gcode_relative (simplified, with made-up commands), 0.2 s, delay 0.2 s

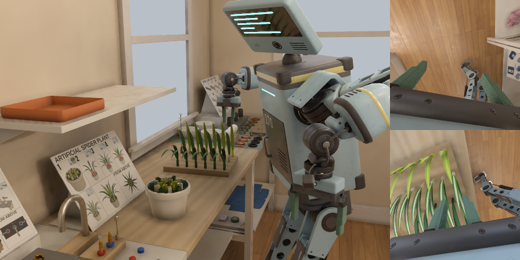R 162 -519 251, 2 5 -100, -88 48 1, 31. L 137 523 227, -1 2 -100, 63 -78 -2, 110. Base. Camera 517 1375 686, -9 -97 -24, -99 10 -2

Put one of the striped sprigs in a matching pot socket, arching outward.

T1 G91 G1 X0.8 Y1.6 Z-7.3 A-0.5 B-0.1 C0.0 S31.5
